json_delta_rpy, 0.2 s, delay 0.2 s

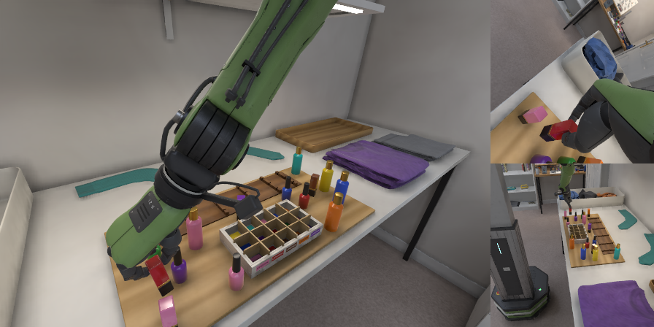R 234 -497 124, -9 -34 -94, 99 9 -13, 6, tips 15 32 124, 16 62 125, 7 44 66, -10 41 57. Base. Camera 257 -228 418, -50 -74 -45, -84 54 3

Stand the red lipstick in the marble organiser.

{"arm": {"position": {"x": -15.9, "y": 0.8, "z": 9.6}, "rotation": {"roll": -2.1, "pitch": 1.5, "yaw": -7.4}, "grip": 0.00, "middle": {"middle_x": 0.0, "middle_y": 1.0, "middle_z": -0.7}, "ring": {"ring_x": -1.0, "ring_y": 1.0, "ring_z": -1.0}}}
